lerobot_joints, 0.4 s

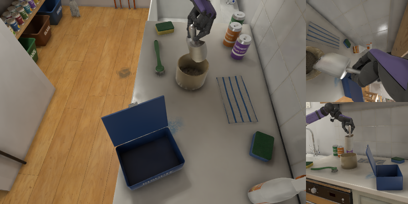R joints -48 48 72 58 -66 -81, 576 419 288, 42 -30 -85, 59 81 1, 10, tips 15 34 122, 24 59 122, 7 59 122, -8 29 64, -17 31 57. Torso joints 522. Base. Camera 1107 345 710, -53 -7 -85, -10 99 -3
{"j1.pos": -48.0, "j2.pos": 48.3, "j3.pos": 71.9, "j4.pos": 58.2, "j5.pos": -65.8, "j6.pos": -80.8, "grip.pos": 11, "thumb_x.pos": 15.4, "thumb_y.pos": 33.8, "thumb_z.pos": 122.0, "index_x.pos": 23.6, "index_y.pos": 59.0, "index_z.pos": 122.2, "middle_x.pos": 6.8, "middle_y.pos": 58.6, "middle_z.pos": 122.1, "ring_x.pos": -7.5, "ring_y.pos": 29.0, "ring_z.pos": 64.2, "little_x.pos": -17.2, "little_y.pos": 30.7, "little_z.pos": 56.8, "t1.pos": 521.8, "forward.pos": 0.0, "left.pos": 0.0, "turn_left.pos": 0.0}

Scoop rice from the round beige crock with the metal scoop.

{"j1.pos": -47.9, "j2.pos": 46.0, "j3.pos": 72.7, "j4.pos": 53.8, "j5.pos": -64.5, "j6.pos": -77.6, "grip.pos": 0, "thumb_x.pos": 19.2, "thumb_y.pos": 55.7, "thumb_z.pos": 112.5, "index_x.pos": 22.3, "index_y.pos": 49.9, "index_z.pos": 119.5, "middle_x.pos": 5.8, "middle_y.pos": 50.6, "middle_z.pos": 119.1, "ring_x.pos": -7.7, "ring_y.pos": 29.1, "ring_z.pos": 63.2, "little_x.pos": -16.5, "little_y.pos": 30.4, "little_z.pos": 58.1, "t1.pos": 521.7, "forward.pos": 0.1, "left.pos": 0.0, "turn_left.pos": 0.0}
